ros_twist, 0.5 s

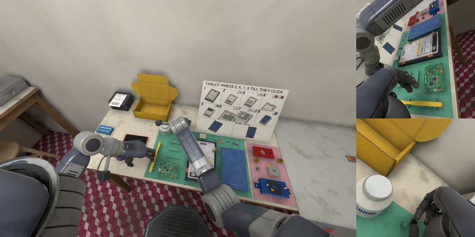R 543 82 33, 0 0 -100, 100 -1 0, 2, tips 18 33 107, 18 58 108, 6 44 68, -10 40 60, -21 40 54. L 301 210 122, 0 -1 -100, -50 87 -1, 71, tips 15 -4 124, 24 -89 126, 6 -90 125, -10 -40 66, -22 -39 59. Base. Camera 108 16 697, 62 11 -78, 18 -98 0

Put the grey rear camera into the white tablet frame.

right_twist: {linear: {x: -0.070, y: -0.142, z: 0.006}, angular: {x: 0.00, y: 0.00, z: 0.00}}
right_gripper: {position: 0.000}
right_thumb: {thumb_x: 0.000, thumb_y: 0.000, thumb_z: 0.000}
right_index: {index_x: 0.000, index_y: 0.000, index_z: 0.000}
right_middle: {middle_x: 0.000, middle_y: 0.001, middle_z: -0.003}
right_ring: {ring_x: -0.001, ring_y: 0.002, ring_z: -0.002}
right_little: {little_x: -0.001, little_y: 0.002, little_z: -0.004}
left_twist: {linear: {x: 0.000, y: 0.000, z: 0.000}, angular: {x: 0.00, y: 0.00, z: 0.00}}
left_gripper: {position: 0.071}
left_thumb: {thumb_x: 0.000, thumb_y: 0.000, thumb_z: 0.000}
left_index: {index_x: 0.000, index_y: 0.000, index_z: 0.000}
left_middle: {middle_x: 0.000, middle_y: 0.000, middle_z: 0.000}
left_ring: {ring_x: 0.000, ring_y: 0.000, ring_z: 0.000}
left_little: {little_x: 0.000, little_y: 0.000, little_z: 0.000}
cmd_vel: {linear: {x: 0.000, y: 0.000}, angular: {z: 0.000}}
